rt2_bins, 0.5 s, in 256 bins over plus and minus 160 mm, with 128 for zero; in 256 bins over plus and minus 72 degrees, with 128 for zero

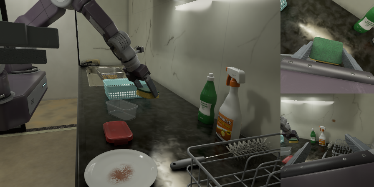R 248 -400 354, 96 28 -7, 28 -92 29, 110. L 582 67 133, 53 20 -83, 37 -93 1, 86. Camera 302 -736 377, 28 92 -29, 96 -28 2

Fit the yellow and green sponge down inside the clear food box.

0 128 128 128 128 128 128 0 62 172 120 125 137 139 85
